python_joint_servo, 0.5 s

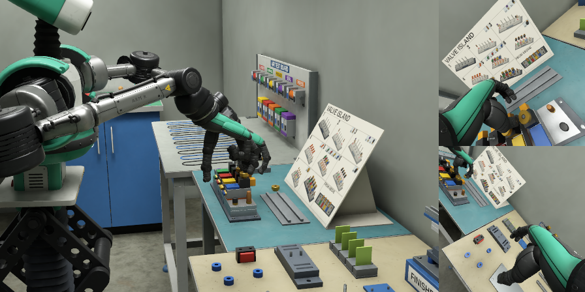R joints 111 97 -97 131 86 -64 16, 398 -304 255, 1 -1 -100, 94 35 1, 82, tips 15 -2 124, 24 95 126, 7 95 125, -10 40 66, -21 39 59. L joints 96 45 -107 104 51 -60 74, 546 142 117, 0 1 -100, -100 -1 0, 33, tips 12 -23 124, 24 -71 126, 6 -72 126, -10 -40 66, -21 -39 59. Torso joints 323. Base. Camera 217 -1355 582, 15 96 -25, 99 -16 -2
right.servo_j([1.935, 1.684, -1.688, 2.283, 1.493, -1.110, 0.276])
right.gripper.move(0.082)
right.move_thumb(0.015, -0.002, 0.124)
right.move_index(0.024, 0.095, 0.126)
right.move_middle(0.007, 0.095, 0.125)
right.move_ring(-0.010, 0.040, 0.066)
right.move_little(-0.021, 0.039, 0.059)
left.servo_j([1.673, 0.790, -1.870, 1.811, 0.895, -1.040, 1.283])
left.gripper.move(0.033)
left.move_thumb(0.012, -0.023, 0.124)
left.move_index(0.024, -0.071, 0.126)
left.move_middle(0.006, -0.072, 0.126)
left.move_ring(-0.010, -0.040, 0.066)
left.move_little(-0.021, -0.039, 0.059)
torso.move(0.323)
base.move(0.000, 0.000, 0.000)

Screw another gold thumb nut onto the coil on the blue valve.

right.servo_j([1.935, 1.683, -1.688, 2.284, 1.492, -1.110, 0.277])
right.gripper.move(0.083)
right.move_thumb(0.015, -0.003, 0.124)
left.servo_j([1.655, 0.715, -1.850, 1.775, 0.889, -1.064, 1.316])
left.gripper.move(0.031)
left.move_thumb(0.015, -0.023, 0.124)
base.move(0.000, 0.000, -0.001)
